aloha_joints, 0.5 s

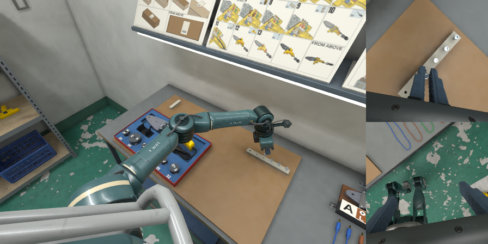R joints -16 135 41 96 -44 100 -148, 382 -292 1159, 0 0 -100, 0 -100 0, 110. L joints 92 28 -96 48 -79 69 -19, 679 228 888, 27 -21 -94, -62 -79 0, 8. Torso joints 311. Base. Camera 152 -43 1561, 30 64 -71, 89 -46 -4
[1.606, 0.480, -1.671, 0.831, -1.380, 1.197, -0.340, 0.08, -0.273, 2.362, 0.708, 1.670, -0.775, 1.739, -2.574, 1.00, 0.311, 0.000, 0.000, 0.000]

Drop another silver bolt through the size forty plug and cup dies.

[1.726, 0.811, -1.692, 1.302, -1.393, 1.252, -0.216, 0.00, -0.272, 2.362, 0.709, 1.667, -0.774, 1.741, -2.576, 1.00, 0.309, 0.000, 0.000, 0.000]
